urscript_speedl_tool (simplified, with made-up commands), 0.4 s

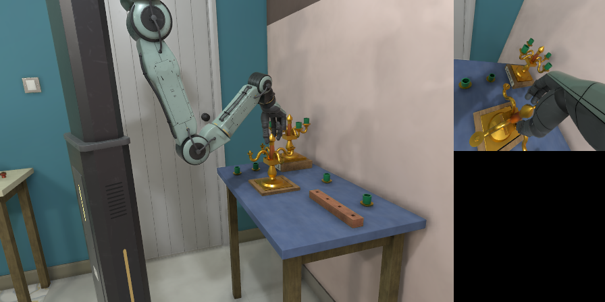R 177 252 1184, 1 100 1, 58 -1 81, 54, tips 21 17 149, 30 91 150, 8 91 150, -13 48 79. Base. Camera 470, -1 25 97, 100 5 0

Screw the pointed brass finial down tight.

speedl(in_tool([0.000, -0.008, -0.001, 0.00, 0.00, 0.00]), a=5)
rq_move(143)
set_thumb([-0.005, 0.004, 0.000])
set_index([0.000, 0.000, 0.000])
set_middle([0.000, 0.000, 0.000])
set_ring([0.000, 0.000, 0.000])
set_base([0.000, 0.000, 0.000])
